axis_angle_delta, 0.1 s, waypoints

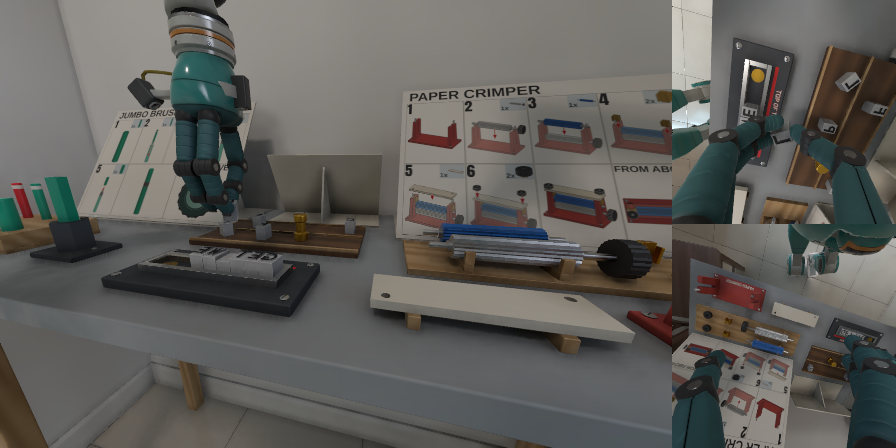R 321 -187 1124, 0 0 -100, 0 100 0, 126, tips 0 -75 146, 12 74 147, -12 74 147. L 475 90 882, 1 0 -100, 99 -17 1, 11, tips 0 15 145, 12 -8 144, -12 -18 147. Base. Camera 184 -12 924, 96 -12 -26, -13 -99 0

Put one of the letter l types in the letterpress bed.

right position: 0.0 0.0 0.0; rotation: -0.92 0.39 0.03 0.1
left position: -3.1 3.2 -0.9; rotation: 0.01 0.01 -1.00 25.6; gripper: 0.0; thumb: 0.0 -0.7 -0.3; index: 0.0 0.0 0.0; middle: 0.0 0.9 -0.3
base: 0.1 -0.1 0.0
